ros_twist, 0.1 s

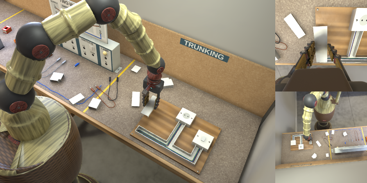R 551 -242 124, -1 0 -100, 13 -99 0, 44. Base. Camera -166 -656 1176, 53 37 -76, 60 -80 3

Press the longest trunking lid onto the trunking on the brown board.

twist: {linear: {x: 0.015, y: -0.266, z: -0.003}, angular: {x: 0.01, y: 0.01, z: -0.11}}
gripper: {position: 0.035}
cmd_vel: {linear: {x: 0.000, y: 0.000}, angular: {z: 0.00}}
